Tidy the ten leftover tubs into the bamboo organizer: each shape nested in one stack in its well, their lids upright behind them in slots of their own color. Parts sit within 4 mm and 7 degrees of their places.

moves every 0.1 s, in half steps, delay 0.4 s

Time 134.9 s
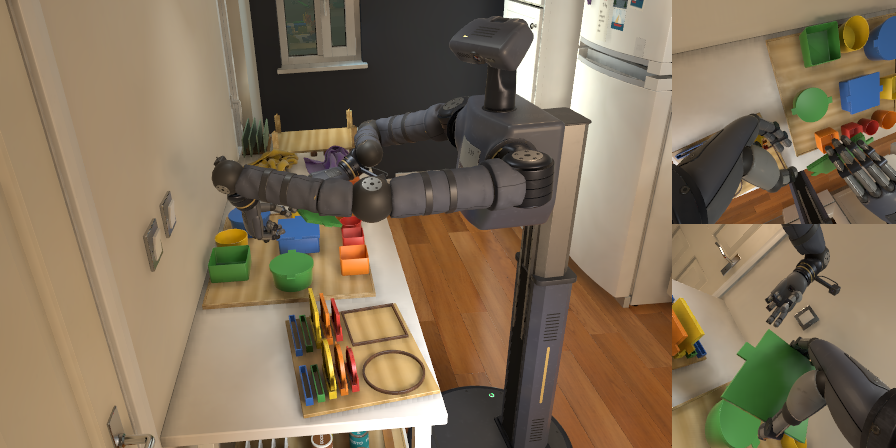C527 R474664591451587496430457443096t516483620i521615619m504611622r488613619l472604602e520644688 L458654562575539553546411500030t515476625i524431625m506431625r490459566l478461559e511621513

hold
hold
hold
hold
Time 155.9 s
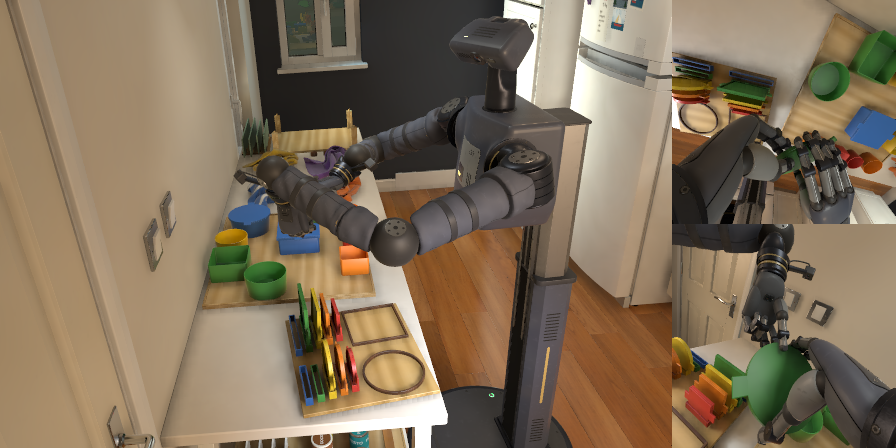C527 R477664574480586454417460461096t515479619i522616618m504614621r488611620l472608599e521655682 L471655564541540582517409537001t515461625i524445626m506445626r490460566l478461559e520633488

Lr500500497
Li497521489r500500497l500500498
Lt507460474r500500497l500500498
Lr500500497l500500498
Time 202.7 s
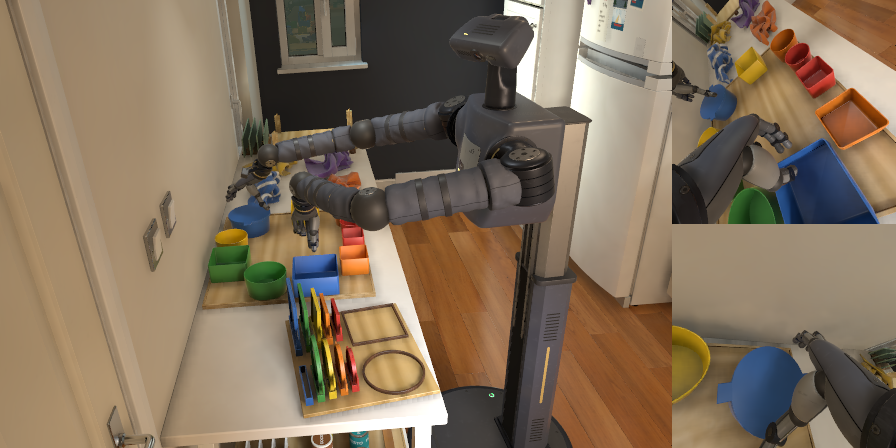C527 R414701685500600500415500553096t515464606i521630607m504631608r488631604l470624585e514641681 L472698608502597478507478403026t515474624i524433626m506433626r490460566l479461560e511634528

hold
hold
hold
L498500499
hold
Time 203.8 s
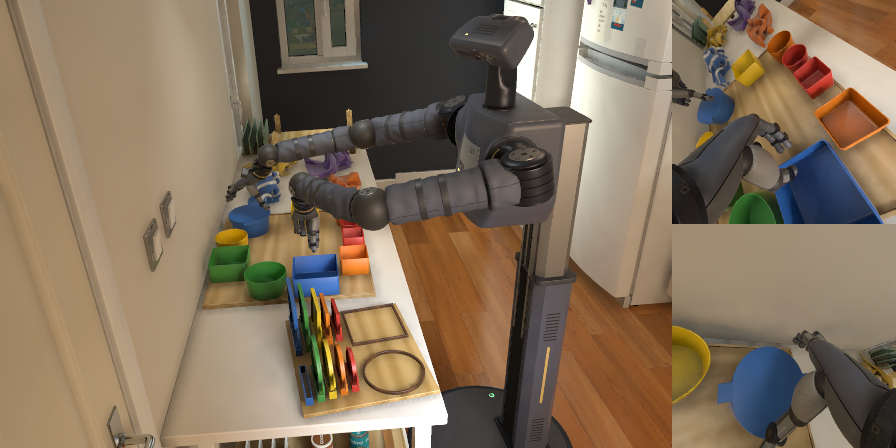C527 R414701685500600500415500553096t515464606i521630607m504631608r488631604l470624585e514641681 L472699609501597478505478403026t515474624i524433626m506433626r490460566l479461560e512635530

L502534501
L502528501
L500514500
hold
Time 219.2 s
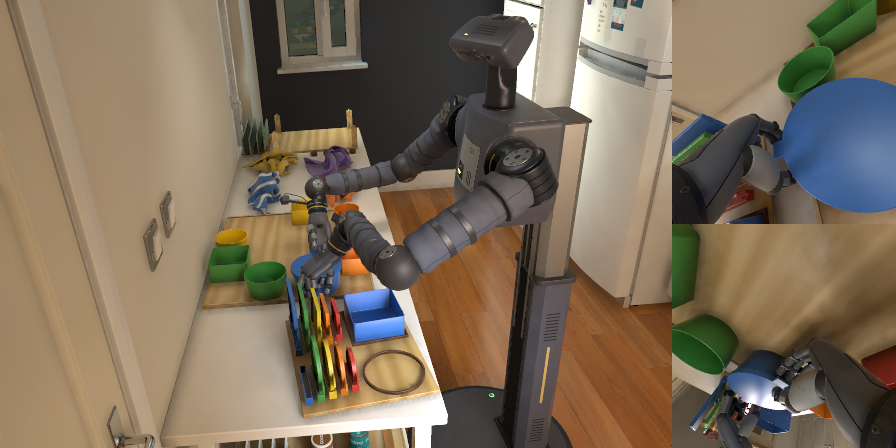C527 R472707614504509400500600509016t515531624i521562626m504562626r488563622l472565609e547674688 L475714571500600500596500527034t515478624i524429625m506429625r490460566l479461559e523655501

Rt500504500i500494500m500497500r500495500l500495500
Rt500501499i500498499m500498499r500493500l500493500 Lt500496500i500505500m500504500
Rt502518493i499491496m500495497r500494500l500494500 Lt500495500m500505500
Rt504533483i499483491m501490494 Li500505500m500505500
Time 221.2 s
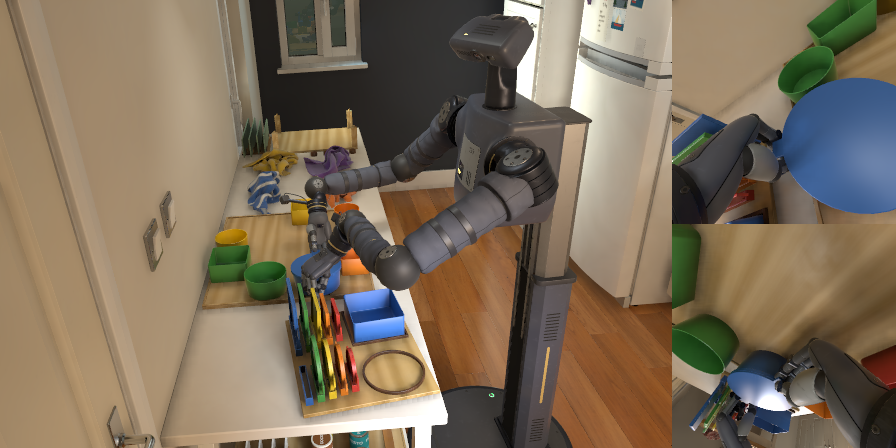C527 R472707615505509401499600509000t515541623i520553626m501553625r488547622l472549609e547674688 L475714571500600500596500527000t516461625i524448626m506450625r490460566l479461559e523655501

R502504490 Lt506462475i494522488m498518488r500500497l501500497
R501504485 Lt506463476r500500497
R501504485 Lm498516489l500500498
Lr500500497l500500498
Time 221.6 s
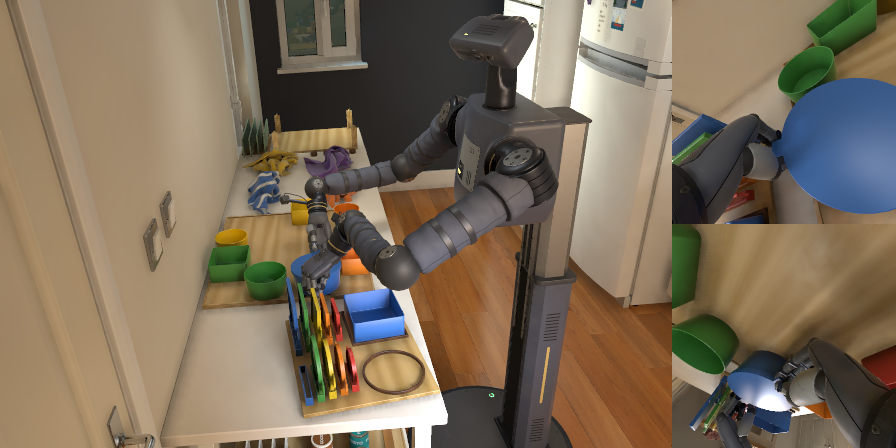C527 R472707614504509401499600509000t515541623i520553626m501553625r488547622l472549609e547674688 L475714571500600500596500527000t516456623i523450625m506452623r490459564l479461558e523655501

Ll500500498
Lr500499497l500499498
L500496500
L500494500l500499499
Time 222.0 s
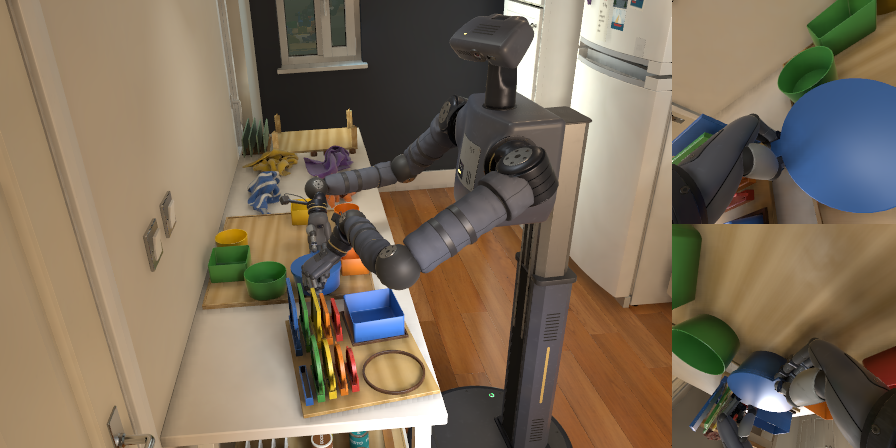C527 R472707614504509400499600509000t515540623i520552626m501552625r488547622l472549609e547674687 L475714572500600500596500527000t515455623i523451625m506454623r491460561l479461555e523655501

L500492500r499499499l500499499
Rt505539476i499474486m504485492 L500492500r499499499
L498492499l500499499
L499492497r500499499
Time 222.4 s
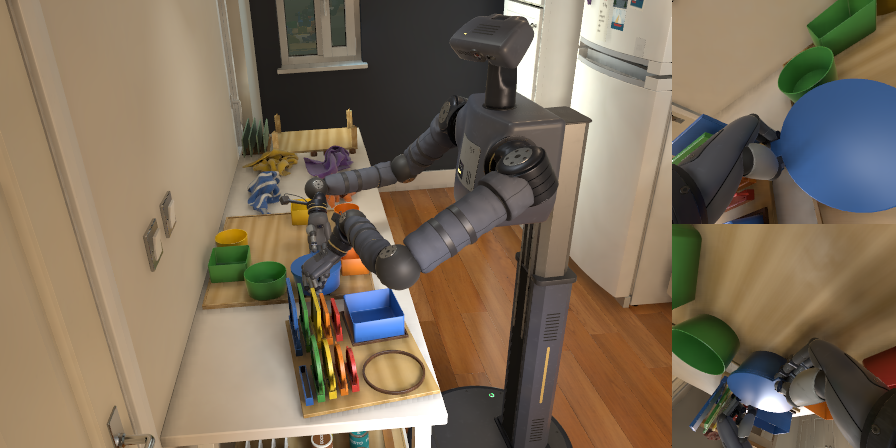C527 R472707614504509400499600509000t515540623i520552626m501552625r488547622l472549609e547674687 L475714572500600500596500527000t515455623i523451625m506454623r491459558l479460552e523655501

L501492498
Rm502486493 L501492498r500499499
L501492498
L501492498
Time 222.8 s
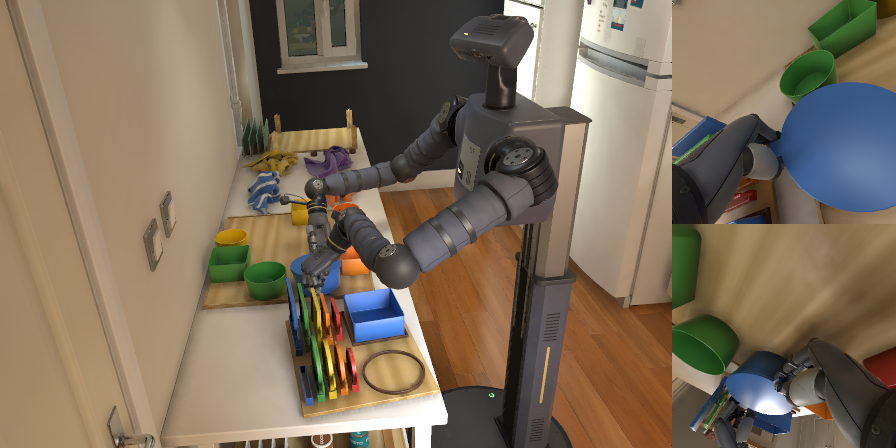C527 R472707614504509400499600509000t515540623i520553626m503553625r488547622l472549609e547674687 L475712572500600500596500527000t515455623i523451625m506454623r490458557l478459551e522655501

Rt505539477m504485492 L501494498
L501494498
hold
hold
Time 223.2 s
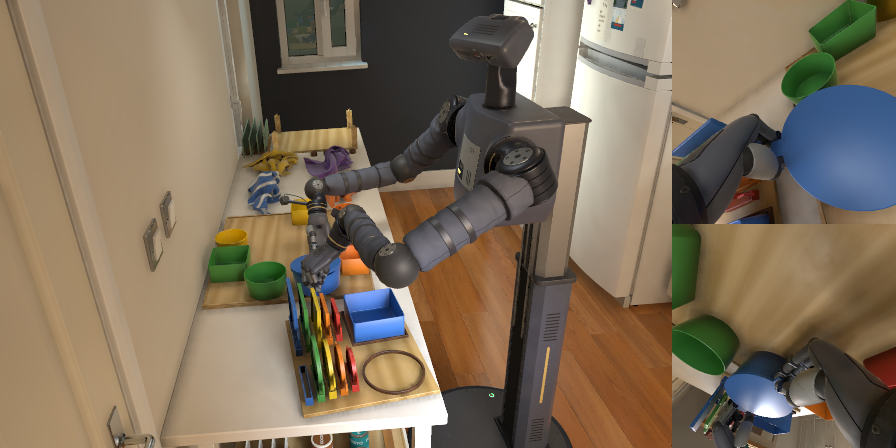C527 R472707614504509400499600509000t515541623i520553626m501553625r488547622l472549609e547674687 L475711572500600500596500527000t515455623i523451625m506454623r490457556l478458551e522654500

hold
hold
hold
Li494522488
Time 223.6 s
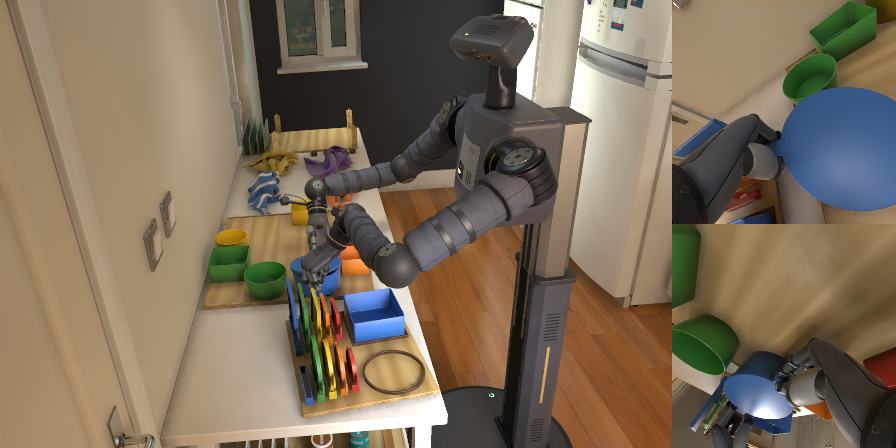C527 R472707613504509400499600509000t515541623i520553626m502553625r488547622l472549609e547674687 L475710571500600500596500527000t515455623i523451625m506454623r490457556l478458551e522654500

L499500502
hold
Rt504538478i499473485
hold
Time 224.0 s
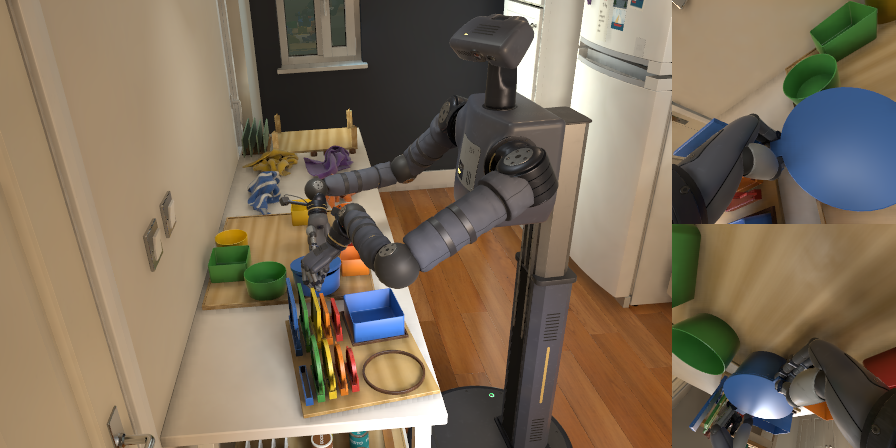C527 R472707613504509400499600509000t515541623i520553626m502553625r488547622l472549609e546674687 L475710571500600500596500527000t515455623i523451625m506454623r490457556l478458551e522653500

L501498503
L501494503
R501500496 L499488502
R502494501 L499486502
R501486503 L499484502
R500480500e498488512 L500482500t506464477e494486500
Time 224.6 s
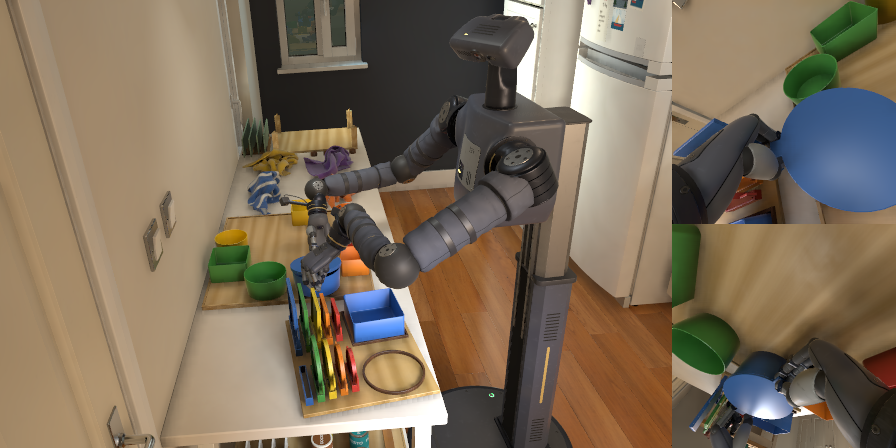C527 R472708613504509400499600509000t515541623i520553626m502553626r488547622l472549609e546674687 L475709571500600500596500527000t515455623i523451625m506454623r490457556l478458551e522653500

R500478500 L502482501
R500476500 L502486501
R500478500t504537478i499472484m503483490 L500488500t503477488i496513494m499510494
R501484498 L500492500t500496498i499502499m500502499
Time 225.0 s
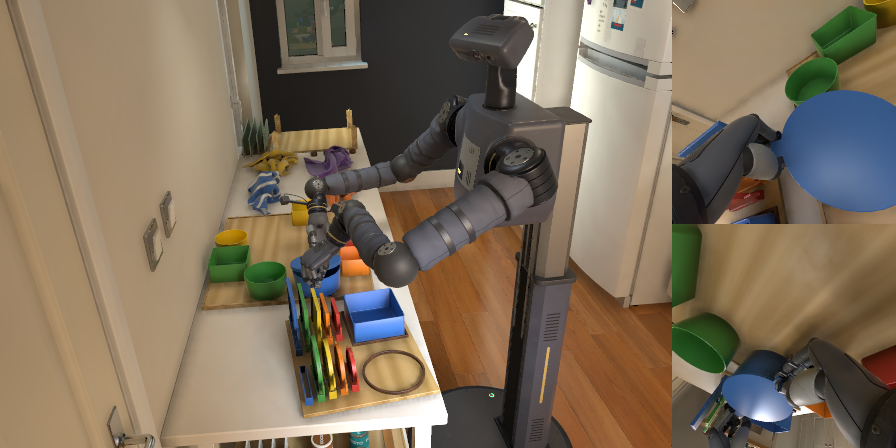C527 R472706613504509400500600509000t515541623i520554626m502553626r488547622l472549609e547674688 L475707571500600500596500527000t515455623i523451625m506454623r490457556l478458551e522652500

R501490498 Lt500501500i500499500m500499500
R501492498m501484491 Lt500502500i500498500m500497500
R500494500 L500500500t500503500i500497500m500497500
R500496500 Lt499506500i501492500m500492500r500501501l500501501
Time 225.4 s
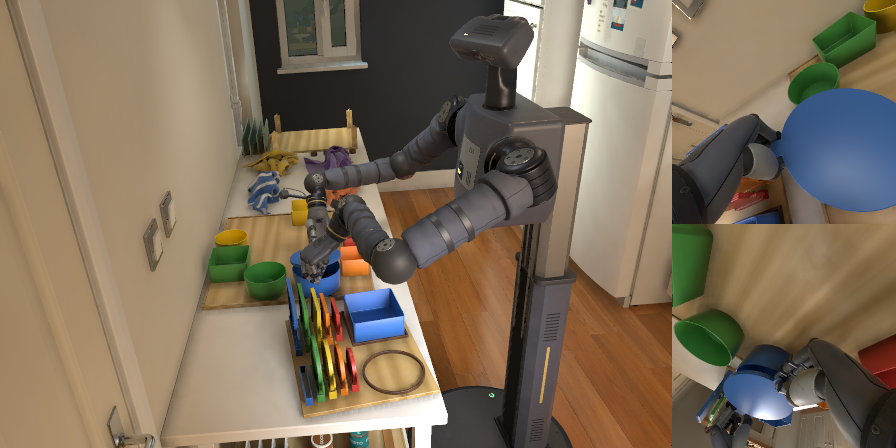C527 R472701614504509401500600509000t515541623i520554626m503553626r488547622l472549609e546672690 L475703571500600500596500527000t515455623i523451625m506454623r490457556l478458551e521650500

Rm500485492 L499500497t499518501i501485501m500483502r500503503l501502503
R500498500 L500500494t499518501i500484500m500481502r500502506l500502505
R500496500 L500498487t500512501
Rm504483490 L502494477r500500503
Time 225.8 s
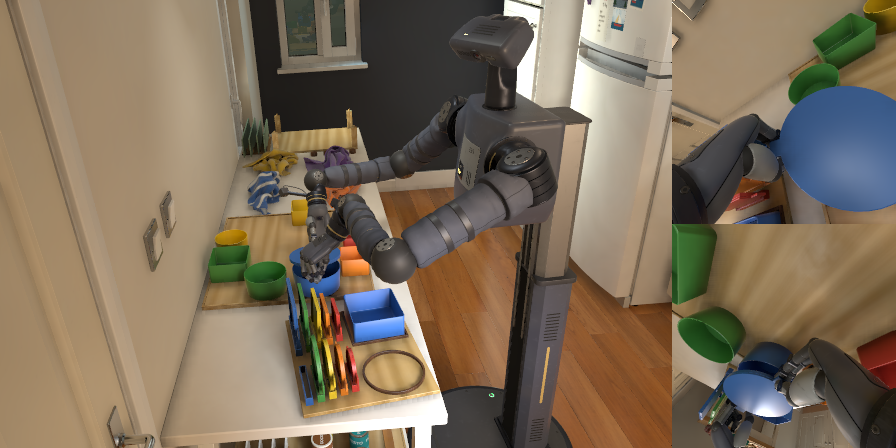C527 R472700613505509401500600509000t515541623i520553626m506553626r488547622l472549609e546671690 L475703572500600500596500527000t516458623i524448625m506451623r490457556l478458551e520650500

R501494498 L503482469t500501500m500497500r500500502l501500502
R501486498 L502458465r500500502
R500482500t503537479m501485492 L501450468r500500502l501500502e502470467
L501468481r500500502l500500502
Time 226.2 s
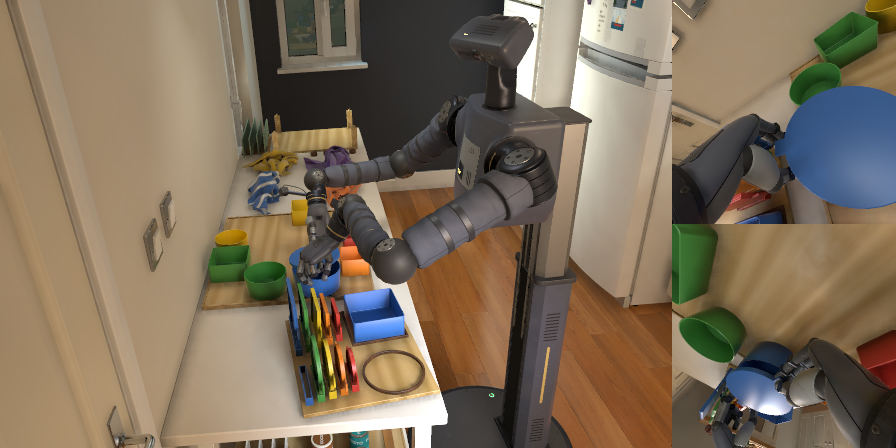C527 R472699613504509401500600509000t515541623i520553626m501553625r488547622l472549609e546671690 L475703570500600500596500527028t515475624i524432625m506432625r490460561l478461555e521650499

Lr500500502
R500500500t503537478m502484491 Lr500500502l500500502
hold
R501490503 L501492496
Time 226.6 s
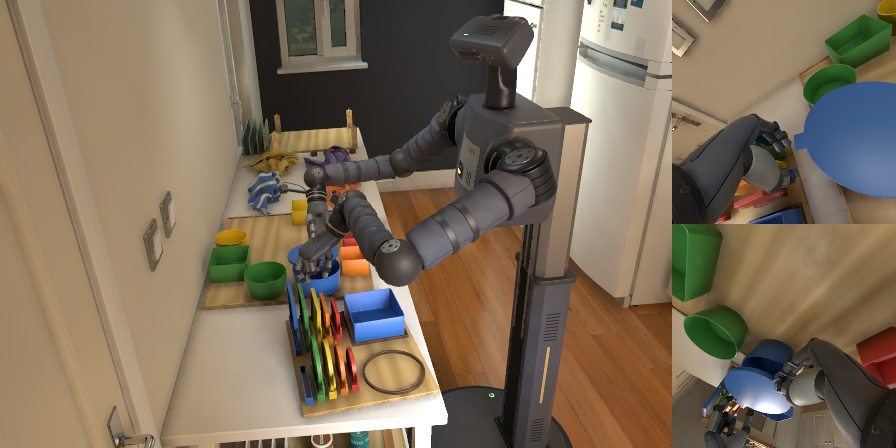C527 R472697613504509401500600509000t516541623i520553626m505553626r488547622l472549609e545670690 L475696563500600500596500527031t515476624i524430625m506430625r490460564l479461557e522646492

R502464507499500502500m500486492 L501470485
R497444501501498509500 L495446473503502499500t500499500i500501500
R494442476508494520500 L484430462507506492500t500494499i499503499m500503499r500500499l500500499
R490448452512492530500m502485491 L472424455514510484500t500499500i500501500m500501500r499500500
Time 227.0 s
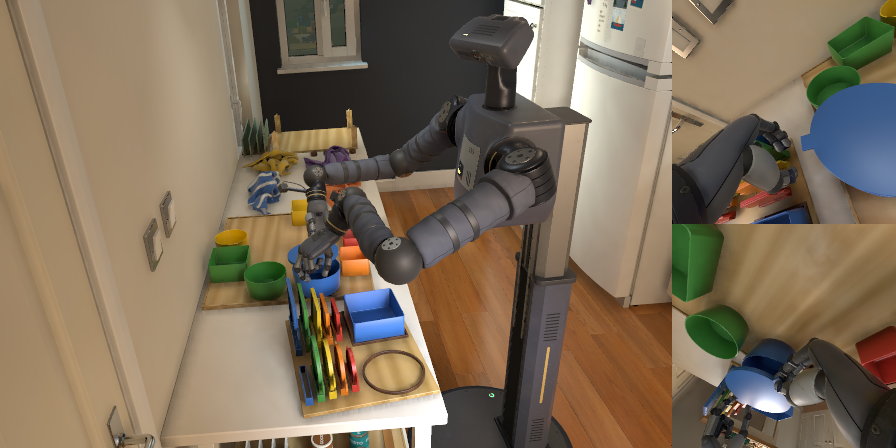C527 R472696613504509400500600509000t515541623i520553626m505553626r488547622l472549609e545670691 L475695563500600500596500527031t515476624i524430625m506430625r490460566l479461560e522645491

R488454440513492535500 L458426452520512480500t500494499i500503499m500503499r500500499e513454458
R488456440513492535500 L453428455521512478500t500503501i500499501m501499501r500500501l501500500
R489456443513492535500 L450430456522514476500
R491458443513492533500 L451432458524514477500m500499501
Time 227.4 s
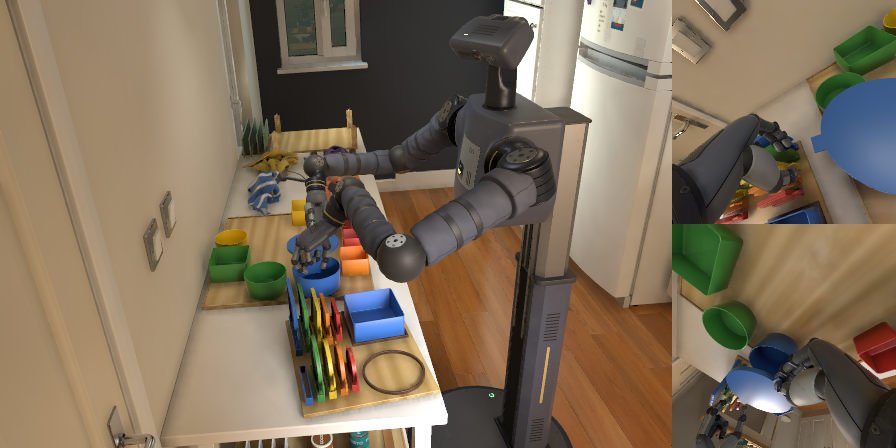C527 R472687612506512401492599511000t515541623i520553626m503553626r488547622l472549609e543668692 L474684558502600502597497525029t515475624i524431625m506430625r490460566l478461560e523640486

R489458443513492533500 L451432458524514477500
R490458441513492535500 L450430456522514476500
R490458441511492534500t503537478i499472484m503484491 L450432456522514476500
R490460445512492532500 L453436459521514478500
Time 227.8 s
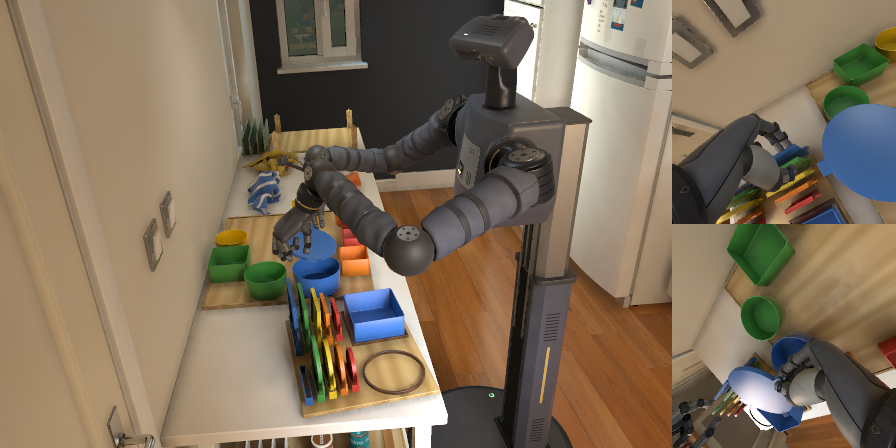C527 R469678600507524403466592520000t515541623i520553626m502552625r488547622l472549609e537666688 L465668548520597516597478513028t515474624i523431626m507431625r490460566l479461559e526632478

R491462450512492530500 L456440464520512480500
R492464452510492529500t502537478m500486492 L461446466518512481500
R493464450510492529500 L473462475517510483500
R492462446512492532500 L488480485514510484500
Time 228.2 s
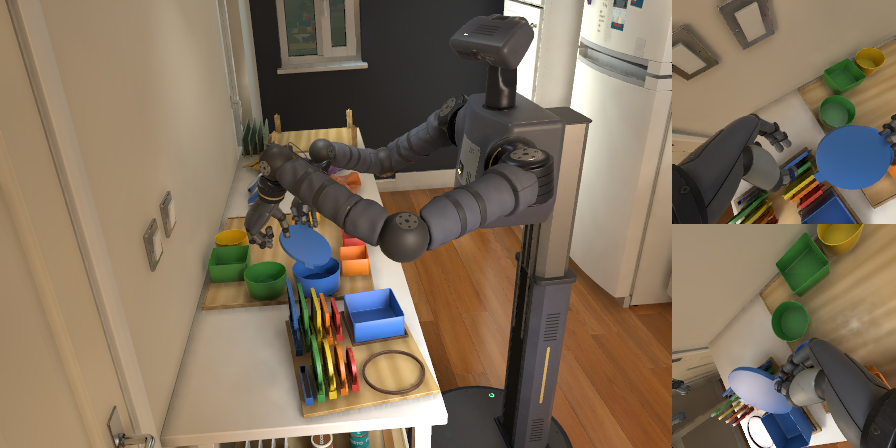C527 R467669587506535406442578525000t515541623i520553626m503552625r488547622l472549609e529665681 L455653539539587530591460498030t515476625i523431626m506431625r490460566l479461559e523625482

R494460442512492532500 L504502495510506491500
R493460444512492532500 L517520506503502497500
R493468455509494527500 L517520506
R495476466506496519500
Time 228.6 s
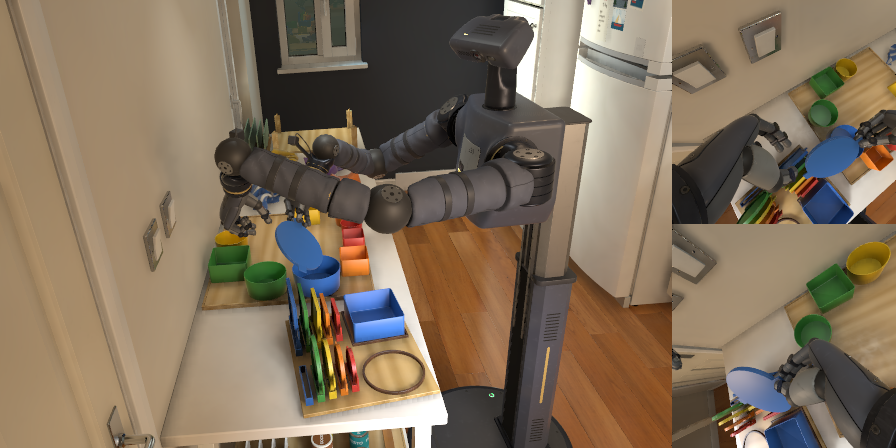C527 R465661576503544410425560527000t516541623i520553626m506553625r488547622l472549609e521663673 L447641533554575537584448483030t515476625i523431626m506431625r490460566l479461559e516616494

R499486485503498510500
hold
R499500502
hold
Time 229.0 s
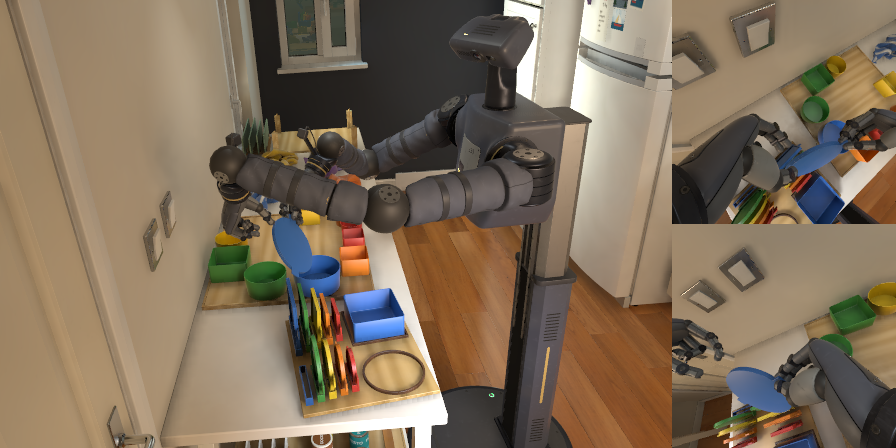C527 R463654565497551414412539527000t516541623i520553626m506553625r488547622l472549609e514660664 L450643533559571539581445478030t515476625i523431626m506431625r490460566l479461559e516618494

hold
hold
hold
L502498501
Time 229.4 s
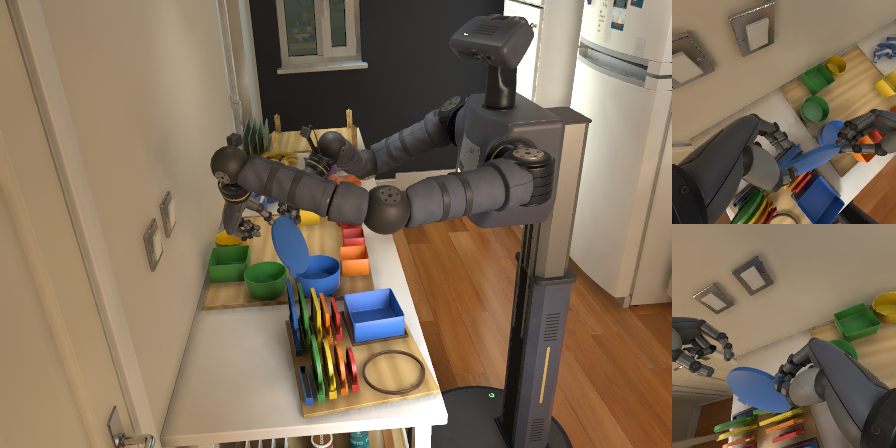C527 R463652563495552415410535526000t516541623i520553626m506553625r488547622l472549609e513659662 L450643534559571539581445478030t515476625i523431626m506431625r490460566l479461559e516618494

hold
L501500498
hold
hold
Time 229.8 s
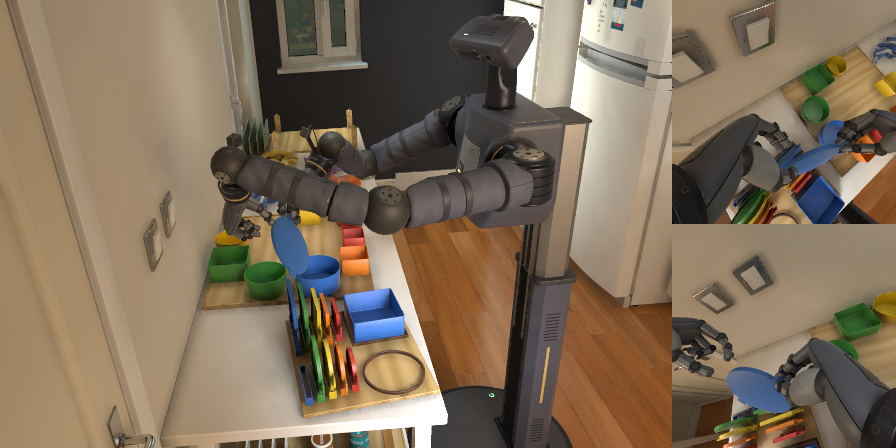C527 R463652562495552415410535526000t516541623i520553626m506553625r488547622l472549609e513659662 L450643533559571539581445478030t515476625i523431626m506431625r490460566l479461559e516618494

L510510508
L519518513
L523522513501502503500
L521522512
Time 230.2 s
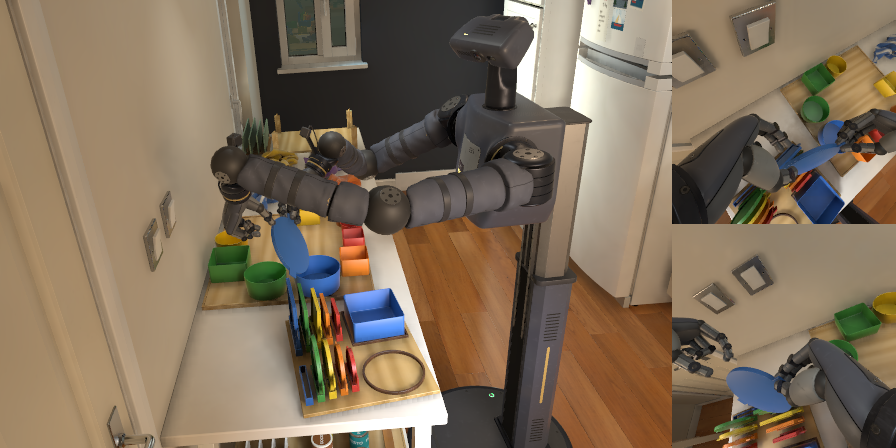C527 R463652562495552415410535526000t516541623i520553626m506553625r488547622l472549609e513659662 L450643533559571539581445478030t515476625i523431626m506431625r490460566l479461559e516618493

L519520513
L515516512499500502500
L508510507
L504502501
